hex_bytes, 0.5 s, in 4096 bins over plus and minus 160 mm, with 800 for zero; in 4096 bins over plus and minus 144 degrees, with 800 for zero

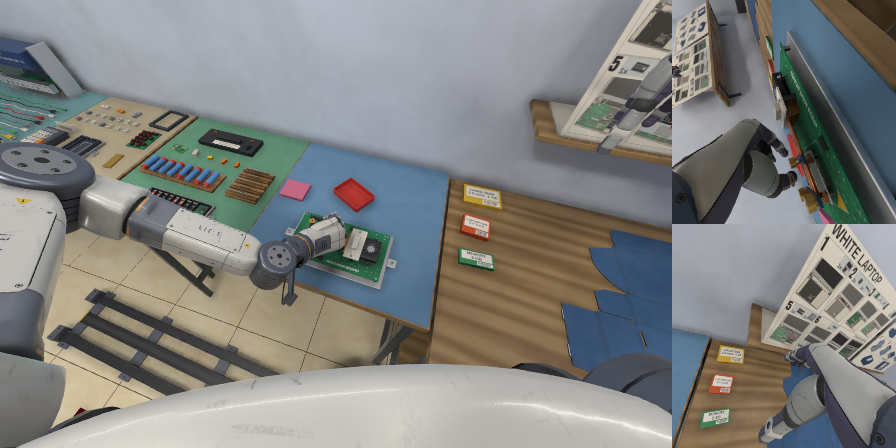R 416 209 325, 0 100 0, 73 0 69, 96, tips 15 -12 123, 21 106 124, 4 106 125, -13 107 122, -28 104 102. L -21 512 367, -5 50 87, -100 -1 -6, 12, tips 15 -28 125, 15 -67 126, 6 -43 74, -10 -40 66, -22 -40 59. Base. Head -5 54. Camera 575, 0 81 59, 100 0 0

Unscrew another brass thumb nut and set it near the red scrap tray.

800800800800800800000800800800800800800800800800800800800800800800835802825800800800EF57FE7B280080C83E800800800800800800800800800800800800800800800
